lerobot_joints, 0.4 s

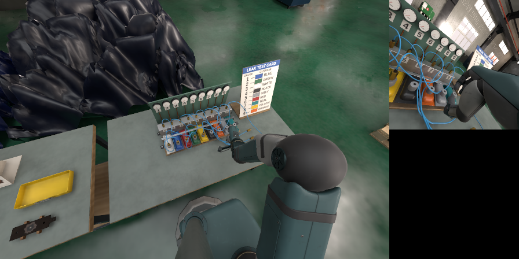R joints -65 43 123 -45 8, 285 521 934, 9 38 -92, 49 79 37, 10, tips 18 29 107, 18 65 107, 6 43 75. Torso joints 708. Base. Head 70 60. Camera -38 236 1643, 17 47 -87, 94 -34 0
{"j1.pos": -64.7, "j2.pos": 42.6, "j3.pos": 122.8, "j4.pos": -44.6, "j5.pos": 7.6, "grip.pos": 10, "thumb_x.pos": 17.7, "thumb_y.pos": 29.1, "thumb_z.pos": 106.9, "index_x.pos": 17.9, "index_y.pos": 64.9, "index_z.pos": 107.4, "middle_x.pos": 6.5, "middle_y.pos": 43.4, "middle_z.pos": 74.5, "t1.pos": 708.3, "forward.pos": 0.0, "left.pos": 0.0, "turn_left.pos": 0.0, "pan.pos": 70.3, "tilt.pos": 60.0}

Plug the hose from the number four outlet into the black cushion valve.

{"j1.pos": -62.6, "j2.pos": 40.7, "j3.pos": 118.7, "j4.pos": -31.0, "j5.pos": -9.5, "grip.pos": 10, "thumb_x.pos": 17.8, "thumb_y.pos": 29.0, "thumb_z.pos": 106.9, "index_x.pos": 17.9, "index_y.pos": 64.9, "index_z.pos": 107.4, "middle_x.pos": 6.5, "middle_y.pos": 43.4, "middle_z.pos": 74.6, "t1.pos": 708.3, "forward.pos": -0.1, "left.pos": 0.0, "turn_left.pos": 0.0, "pan.pos": 70.2, "tilt.pos": 59.9}
